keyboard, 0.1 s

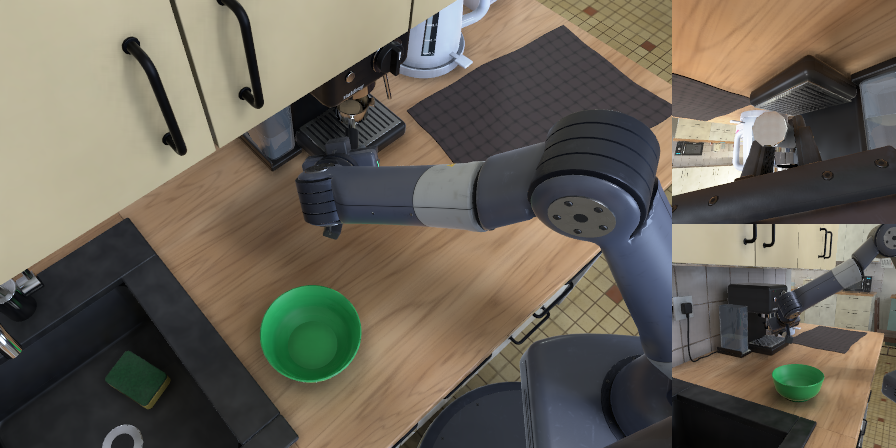R 16 755 591, 17 61 78, -97 26 2, 23. Camera 865, -1 86 52, 100 2 0

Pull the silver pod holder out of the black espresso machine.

> d6 r1 s23 q3 x22
